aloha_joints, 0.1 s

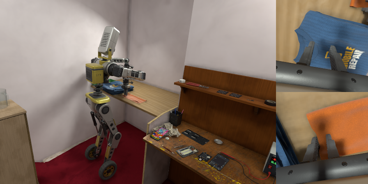R joints 76 1 -104 90 75 -79 85, 350 60 839, 1 -4 -100, 13 -99 4, 20. L joints 89 49 -87 98 90 -89 -35, 473 216 999, 4 -6 -100, -99 -11 -3, 36. Torso joints 442. Base. Camera -729 -1417 1492, 62 72 -32, 77 -63 6
[1.552, 0.849, -1.511, 1.703, 1.578, -1.545, -0.607, 0.33, 1.329, 0.024, -1.810, 1.569, 1.313, -1.377, 1.479, 0.18, 0.442, 0.000, 0.000, 0.000]

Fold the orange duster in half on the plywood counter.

[1.553, 0.849, -1.511, 1.702, 1.579, -1.545, -0.607, 0.33, 1.327, 0.041, -1.814, 1.583, 1.308, -1.372, 1.480, 0.15, 0.442, 0.000, 0.000, 0.000]
